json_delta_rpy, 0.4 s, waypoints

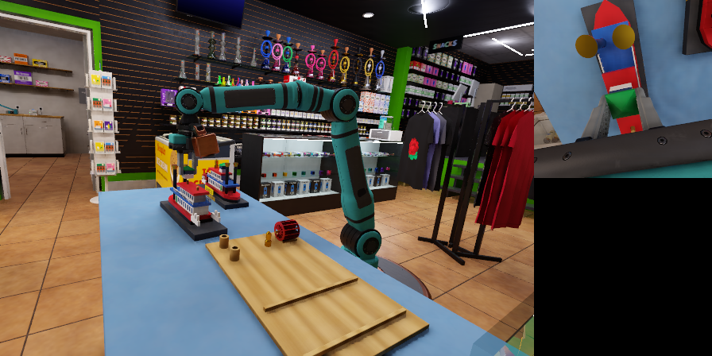R 768 -235 160, 0 0 -100, -100 0 0, 34. Camera 1092 627 344, -59 -78 -21, -80 59 7

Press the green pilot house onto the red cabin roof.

{"arm": {"position": {"x": 1.4, "y": 0.5, "z": -13.3}, "grip": 0.21}}
